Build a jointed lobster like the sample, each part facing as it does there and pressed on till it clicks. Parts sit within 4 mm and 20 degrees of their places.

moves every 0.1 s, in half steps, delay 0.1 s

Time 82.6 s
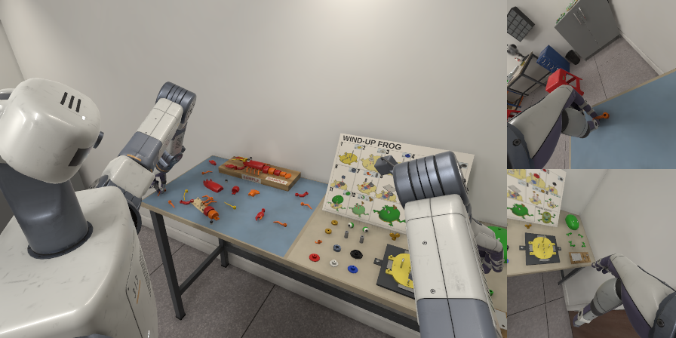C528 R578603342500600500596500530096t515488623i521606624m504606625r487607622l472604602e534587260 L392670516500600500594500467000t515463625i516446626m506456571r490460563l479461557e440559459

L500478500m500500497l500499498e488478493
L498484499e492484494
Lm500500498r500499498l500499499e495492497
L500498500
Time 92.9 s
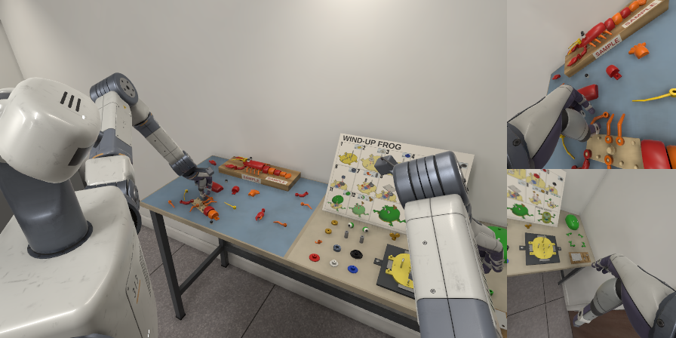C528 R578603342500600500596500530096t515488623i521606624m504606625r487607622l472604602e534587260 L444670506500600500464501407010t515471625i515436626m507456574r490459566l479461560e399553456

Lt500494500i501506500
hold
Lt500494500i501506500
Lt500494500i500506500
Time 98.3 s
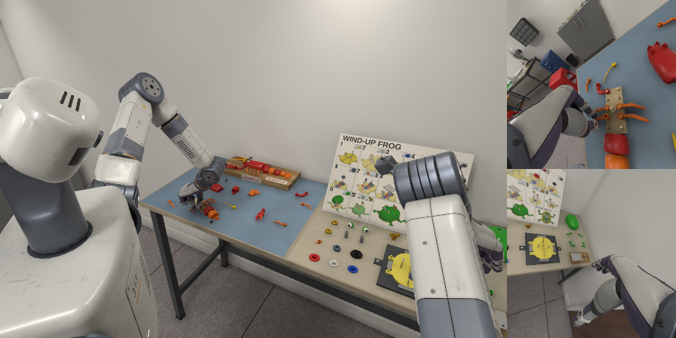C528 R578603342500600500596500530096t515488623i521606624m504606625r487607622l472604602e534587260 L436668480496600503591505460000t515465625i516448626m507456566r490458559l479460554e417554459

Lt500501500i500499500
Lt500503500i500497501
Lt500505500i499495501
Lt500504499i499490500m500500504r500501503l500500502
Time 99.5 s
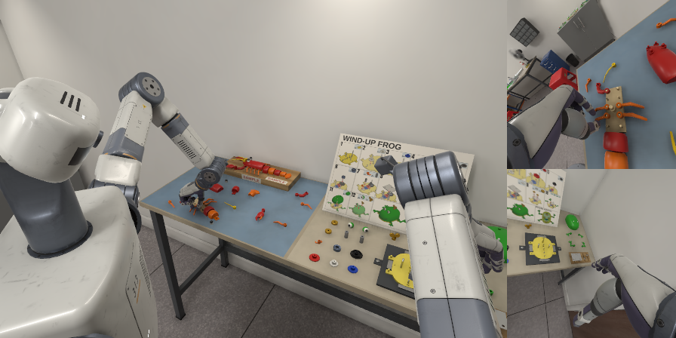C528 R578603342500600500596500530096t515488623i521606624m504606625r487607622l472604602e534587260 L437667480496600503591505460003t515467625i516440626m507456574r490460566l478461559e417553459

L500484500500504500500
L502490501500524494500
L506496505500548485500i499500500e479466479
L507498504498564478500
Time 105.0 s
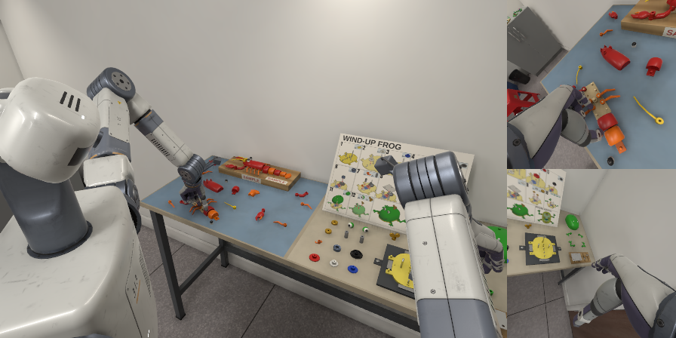C528 R578603342500600500596500530096t515488623i521606624m504606625r487607622l472604602e534587260 L444666480524597495560481422028t515483625i515424625m507456574r490460566l478461559e399550455

L500518500
hold
L503516497498500499500
hold
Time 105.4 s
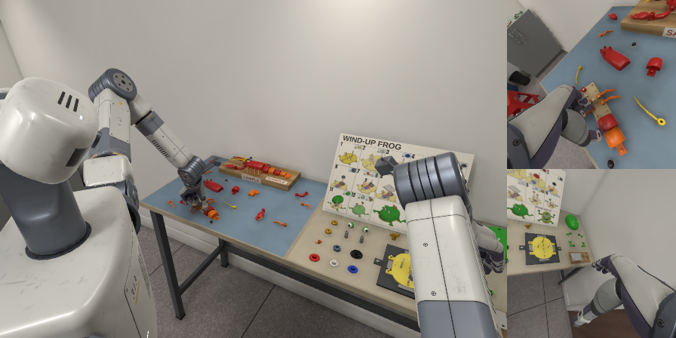C528 R578603341500600500596500530096t515488623i521606624m504606625r487607622l472604602e534587260 L444667480523597496559483421027t515483625i515426625m507456574r490460566l478461559e400550455

Li500496501
hold
L501510498i500496501
L501500498i500495501
L502488499
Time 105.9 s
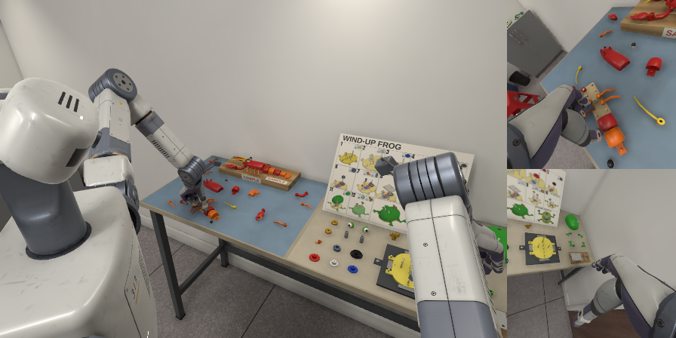C528 R578603341500600500596500530096t515488623i521606624m504606625r487607622l472604602e534587260 L444667480523597496559483421027t515483625i515425625m507456574r490460566l478461559e400550455

L502480499
L500476500i500499500e488486487
Li500502500e472506496
Le457528504
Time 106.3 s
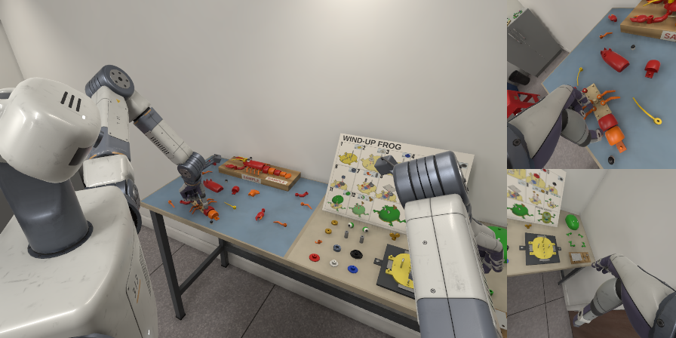C528 R578603341500600500596500530096t515488623i521606624m504606625r487607622l472604602e534587260 L444663480524597495559482422029t515483625i515421626m507456574r490460566l478461559e397548453

Le453540510
Le454542507
Le458542506
Le460542505
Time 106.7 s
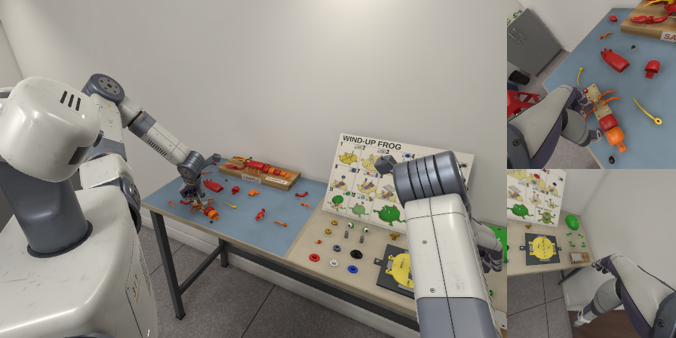C528 R578603342500600500596500530096t515488623i521606624m504606625r487607622l472604602e534587260 L444663480524597495559481422028t515483625i515423626m507456574r490460566l478461559e388555454

L506498500t500495500i500507500e467542508
L530498510501508502500e486546517
L564498519502516506500t500495500i500508500e513556532
L602498529502526508500t500495499i500506499e534584546
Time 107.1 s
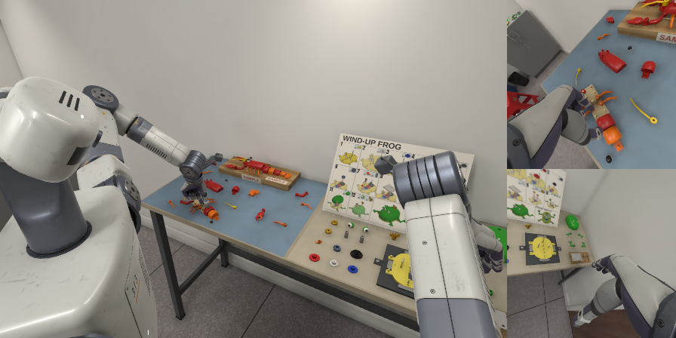C528 R578602341500600500596500530096t515488623i521606624m504606625r487607622l472604602e534587260 L451663482522597494554483418019t515478625i515431626m507456574r490460566l478461559e385564457

L629498535503534510500t500495499
L645498539505538509500t500496500
L647500541507538508500t500498500i500504499
L647502541507538508500t500498500i499500500e590708522
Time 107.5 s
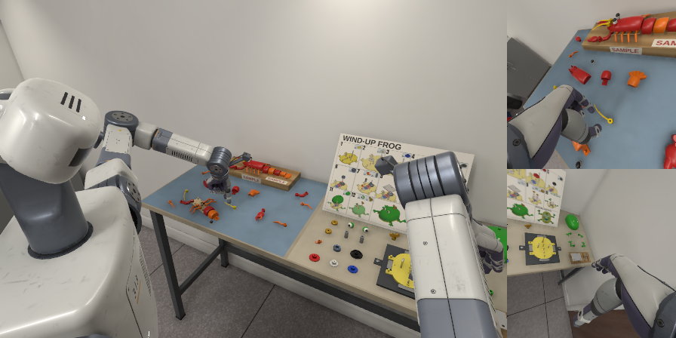C528 R578602342500600500596500530096t515488623i521606624m504606625r487607622l472604602e534587260 L478662489514599492534488407013t515474624i515435625m507456574r490460566l478461559e396592467

L648502542507538508500t500498500i500503500e615686502
L651500539509538508500t500501500i500498500e636638490
L653500539510538507500t499500500i500499500e641592482
L653498539510540507500e641556478
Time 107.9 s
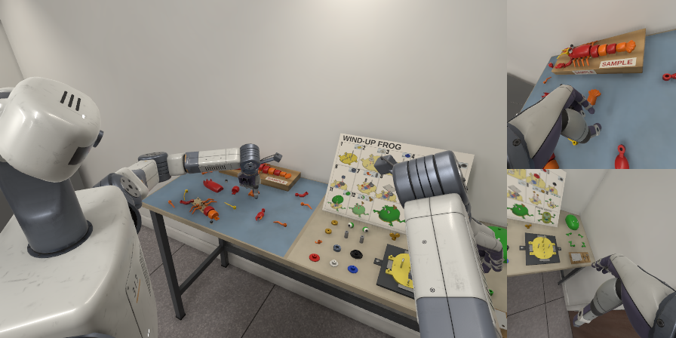C528 R578603342500600500596500530096t515488623i521606624m504606625r487607622l472604602e534587260 L502663495507599492513492401013t515473624i515434625m507456574r490460566l478461559e419621465

L649498540512540507500e636528475
L638500537512536505500
L620502534512532505500
L595502527509524502500
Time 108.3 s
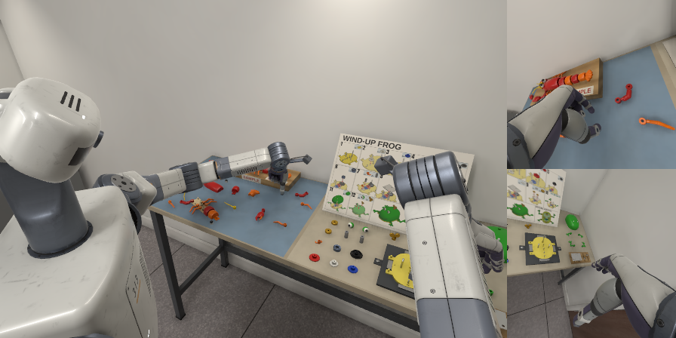C528 R578603342500600500596500530096t515488623i521606624m504606625r487607622l472604602e534587260 L528663501500600497490497401013t515473624i515434625m507456574r490460566l478461559e443624460

L571504521509518502500
L539502514506510498500
hold
hold
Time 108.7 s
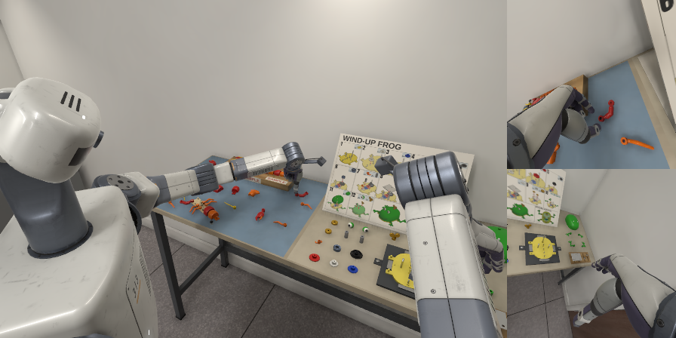C528 R578603342500600500596500530096t515488623i521606624m504606625r487607622l472604602e534587260 L537664504500600499482499402013t515473624i515434625m507456574r490460566l478461559e452624456

L499500502502500499500
hold
L504506501
L513516500
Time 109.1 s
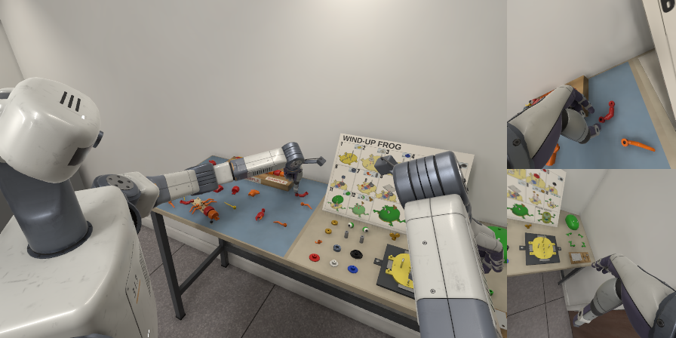C528 R578603342500600500596500530096t515488623i521606624m504606625r487607622l472604602e534587260 L537664504500600500482500402013t515473624i515434625m507456574r490460566l478461559e452624456

L516526499
L514530498
L508526500
L504522499502500499500
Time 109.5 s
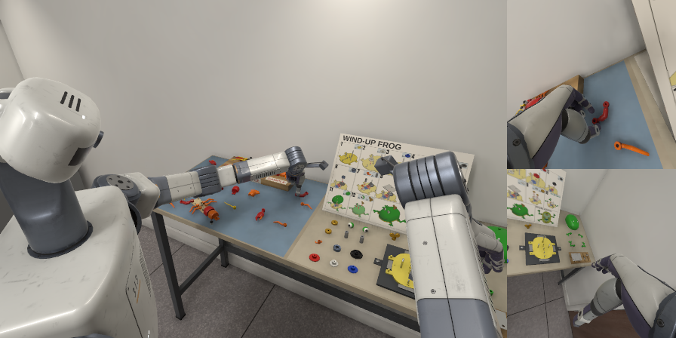C528 R578603342500600500596500530096t515488623i521606624m504606625r487607622l472604602e534587260 L540669504500600500482500402013t515473624i515434625m507456574r490460566l478461559e455625454

L502514499
hold
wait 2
Lt500496500i500504500
hold
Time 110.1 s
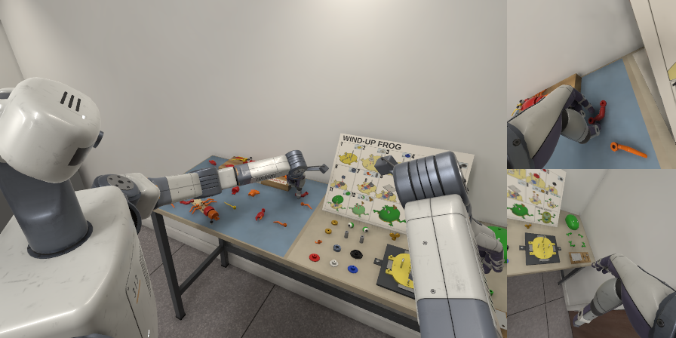C528 R578603342500600500596500530096t515488623i521606624m504606625r487607622l472604602e534587260 L540671504500600501482501402012t515473624i515434625m507456574r490460566l478461559e455626454

Lt500496500i500504500
Lt500496500i500504500
Li500504500
Lt500496500i500504500
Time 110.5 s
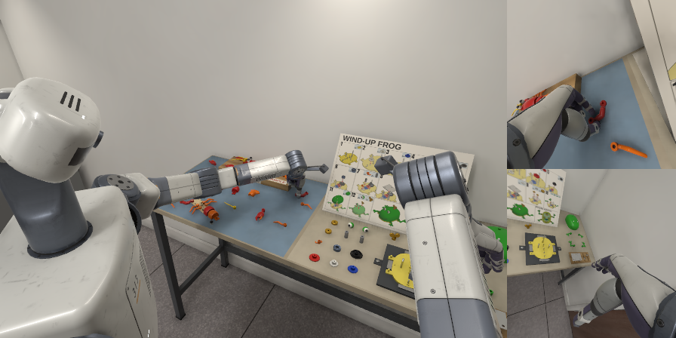C528 R578603342500600500596500530096t515488623i521606624m504606625r487607622l472604602e534587260 L540671504500600501482501402004t515467624i516440625m507456574r490460566l478461559e455626454

Lt500496500i500504500
Lt500496500i500504500
Lt500496500i500505500
Lt500499500i500503500
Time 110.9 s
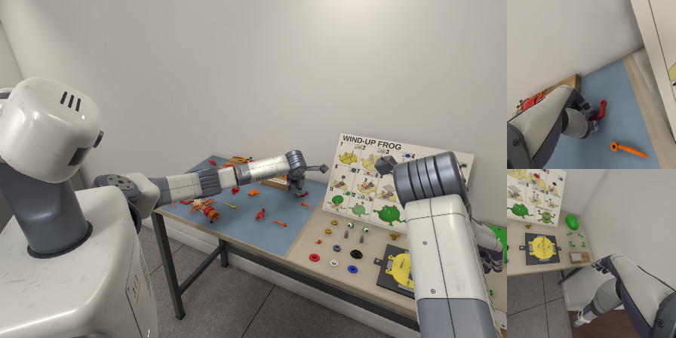C528 R578603342500600500596500530096t515488623i521606624m504606625r487607622l472604602e534587260 L540671504500600501482501402000t515464624i516443626m507456574r490460566l478461559e455626454

Lt501496498i501505498r500499499
Lt501493498i501507497m500500497r500500497l501500497
L500498500
L500492500t501492498i501507498m500500497r500500497
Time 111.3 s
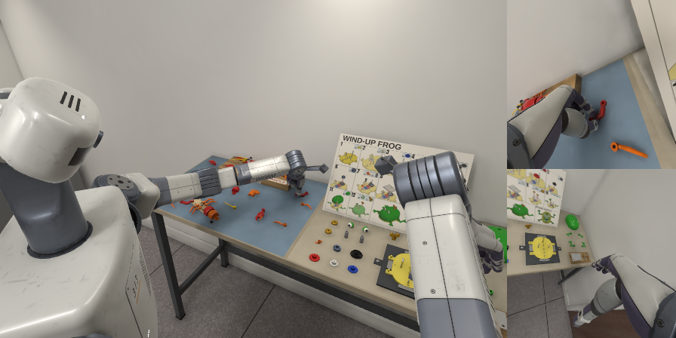C528 R578603342500600500596500530096t515488623i521606624m504606625r487607622l472604602e534587260 L540671504500600501482501402000t515463624i516445625m507456572r490460564l479461558e455626454

L500484500m500500497r500500497l501500497
L500478500m500500497
L500480500t501495499i501505499m500500497r500499497
L500488500i501504499m500500497r500499499l500499499
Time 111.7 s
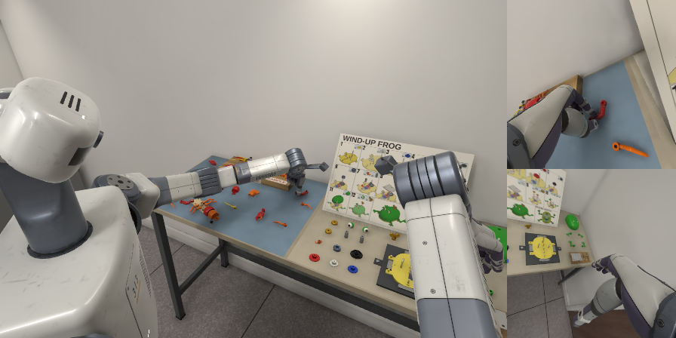C528 R578603342500600500596500530096t515488623i521606624m504606625r487607622l472604602e534587260 L540668504500600501482501402000t515463624i516445626m507456569r490460561l479461555e455625455

Lm500500499r500498499
Lt500496498r500499500
Lm500500501l500500501
L498496499
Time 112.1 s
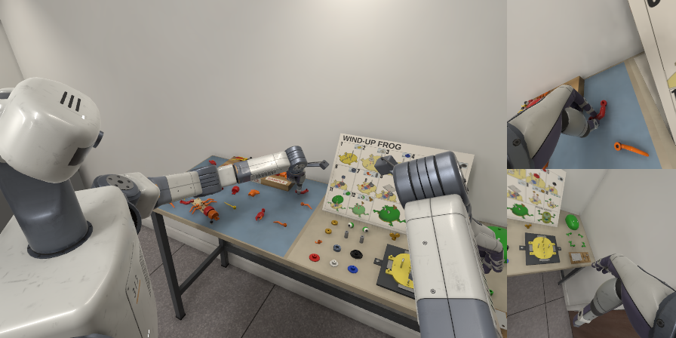C528 R578603342500600500596500530096t515488623i521606624m504606625r487607622l472604602e534587260 L540667504500600501482501402000t515463624i517445626m507456567r490459560l479460554e455625455

L483480499500496500500
L463466500500488500500
L427466500500476500500
L396478499500466500500e420496534
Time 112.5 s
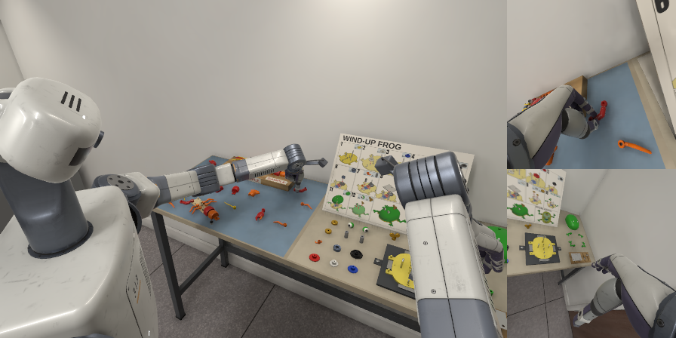C528 R578603342500600500596500530096t515488623i521606624m504606625r487607622l472604602e534587260 L536663504500600501486501401000t515463624i517445626m507456568r490459560l479460555e450624457

L373490499500458500500e404496534
L366498499498456501500e400492529
L364500498498456501500t501495499i500505498
L364500498499456502500t501494499i500506498l500500499
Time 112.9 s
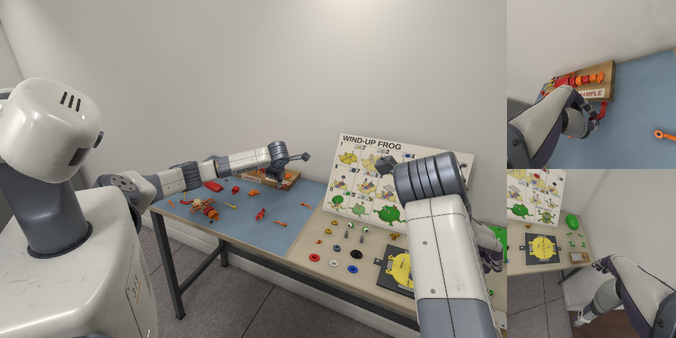C528 R578602342500600500596500530096t515488623i521606624m504606625r487607622l472604602e534587260 L512661504500600501512501401000t515463624i517445626m507456568r490459560l479460555e431623463

L362500498499454502500t501493499i501506498m500500499l500499499
L364500498499454502500t501492498i501507498m500500498r499499499
L364500498498454501500r499499498l500499499
L364500498498454501500i501508497m500500498l500500499e405426511
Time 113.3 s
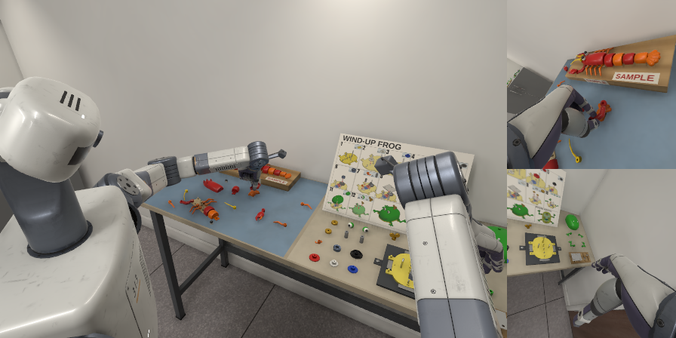C528 R578603342500600500596500530096t515488623i521606624m504606625r487607622l472604602e534587260 L484661504499600501544501410000t515462624i516445626m507456566r490458559l478459554e413617466

L365500500500454500500
L365500500501454502500
L364500498499456502500
L368500497499456502500
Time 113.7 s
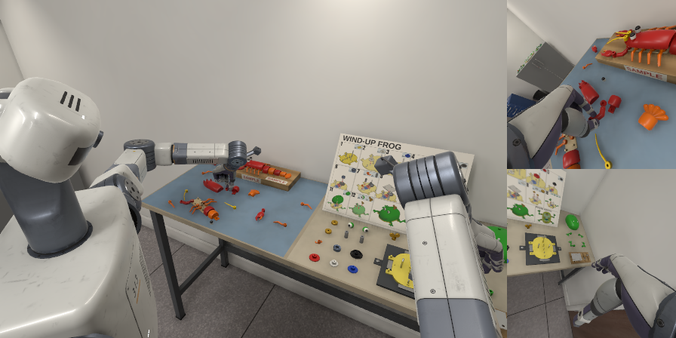C528 R578603342500600500596500530096t515488623i521606624m504606625r487607622l472604602e534587260 L458661504499600501568502427000t515463624i516445625m507456565r490458558l478459553e397595467

L383508499498460501500
L402518499498466501500
L431530499498478501500
L456536500498486501500
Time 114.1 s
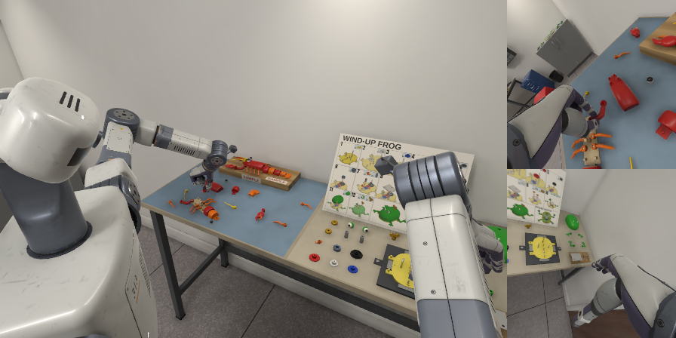C528 R578603341500600500596500530096t515488623i521606624m504606625r487607622l472604602e534587260 L440663504498600501582502443000t515463624i516445625m507456565r490458558l478459553e393577464

L481528499t501494498i501506498
Lt501496499i501504499m500500501
L500502500m500500502r500500501l501500501
Lr500501502
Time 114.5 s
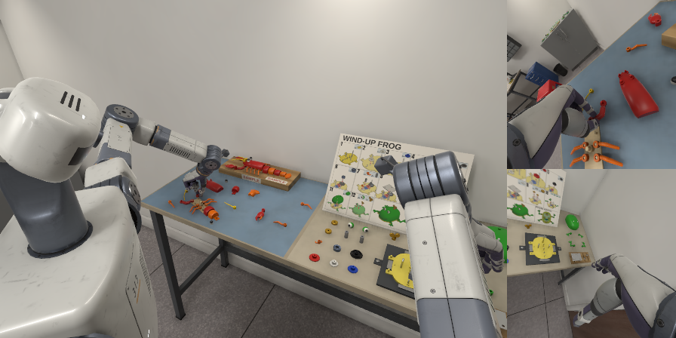C528 R578603342500600500596500530096t515488623i521606624m504606625r487607622l472604602e534587260 L436667504498600500584501446000t515463624i516445626m507456565r490458558l478459553e393577464

hold
hold
L502502499502502499500
L501504498
hold
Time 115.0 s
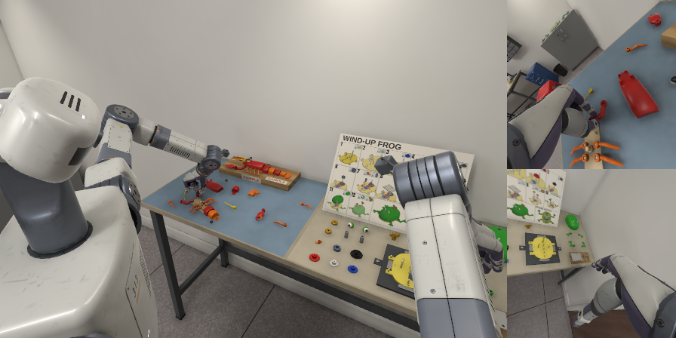C528 R578603342500600500596500530096t515488623i521606624m504606625r487607622l472604602e534587260 L437668504499600500584501445000t515463625i517445626m507456567r490459560l479459554e393577464

L500504500
L501506502
L500510500
L500510500
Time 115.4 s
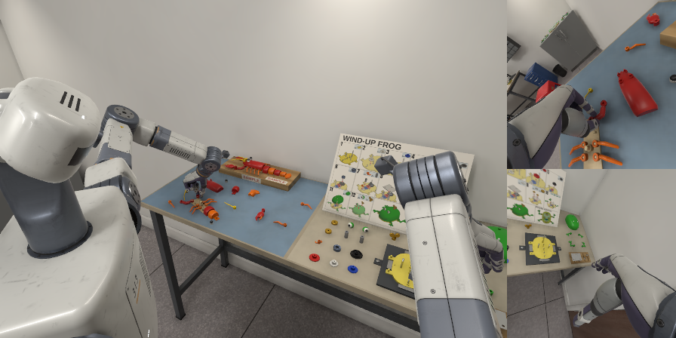C528 R578603342500600500596500530096t515488623i521606624m504606625r487607622l472604602e534587260 L437669504499600501584502445000t515463625i517445626m507456567r490459560l479459554e393578464

L500508500
L500504500
hold
hold
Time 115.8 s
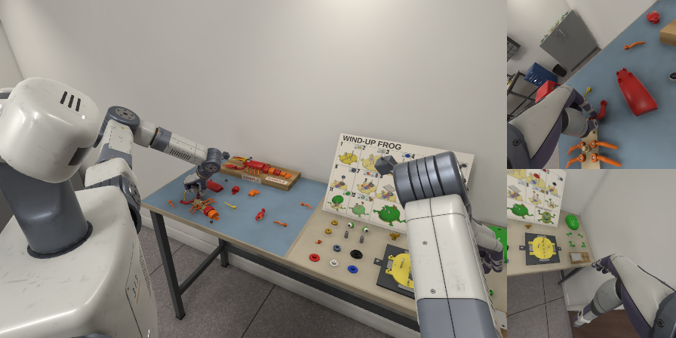C528 R578603342500600500596500530096t515488623i521606624m504606625r487607622l472604602e534587260 L437670504499600501584502445000t515463625i517445626m507456567r490459560l479459554e393579464

Lt500498499i500502499
Lt500501500i500501500
Lt500502500i500498500
Lt500504500i500496500
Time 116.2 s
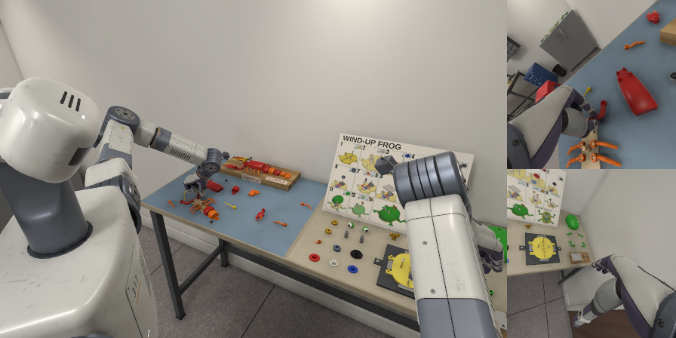C528 R578603342500600500596500530096t515488623i521606624m504606625r487607622l472604602e534587260 L437670504499600501584502445000t515464625i516444626m507456567r490459560l479459554e393579464

Lt500505500i499493500m500500502r500500502l500501501
Lt500503500i499495500m500501503r500501503l500502503
Lm500502504r500502503l500501504
Lm500501504r500501503l501500504
